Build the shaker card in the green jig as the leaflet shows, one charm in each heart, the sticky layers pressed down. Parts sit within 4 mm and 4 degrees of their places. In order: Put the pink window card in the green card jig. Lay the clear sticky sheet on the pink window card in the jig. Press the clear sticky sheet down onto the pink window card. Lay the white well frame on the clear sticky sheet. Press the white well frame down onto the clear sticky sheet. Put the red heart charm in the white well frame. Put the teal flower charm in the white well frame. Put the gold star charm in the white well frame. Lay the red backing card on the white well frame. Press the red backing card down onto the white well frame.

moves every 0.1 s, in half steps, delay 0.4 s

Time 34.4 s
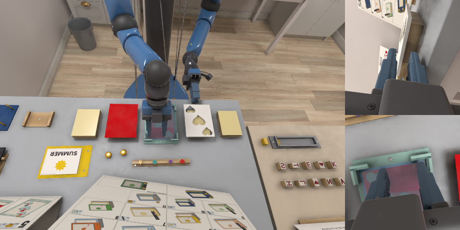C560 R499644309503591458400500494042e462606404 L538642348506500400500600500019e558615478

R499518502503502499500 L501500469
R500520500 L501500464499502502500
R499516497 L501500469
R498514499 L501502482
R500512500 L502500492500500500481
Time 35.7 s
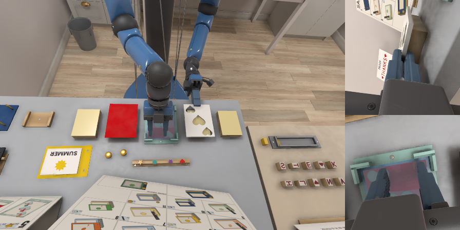C560 R504645311503591459400501495042e465606404 L538642340505499400499600499005e554617472

R498514499
R498512499
R497500501
R497486510
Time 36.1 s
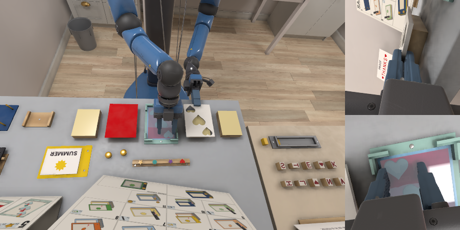C560 R508646313503591459400501495042e466606404 L538642340505499400499600499005e554617472

R487486545503500499500
R478496579504500500500
R485504562
R495510522
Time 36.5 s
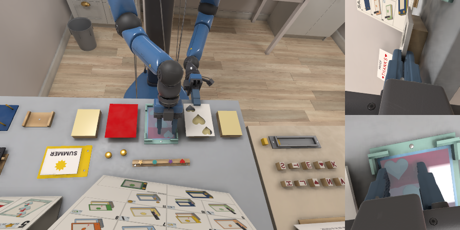C560 R508646313502591459400500495042e466606405 L538642340505499400499600499005e555617472

R500516500
R500518496
hold
hold
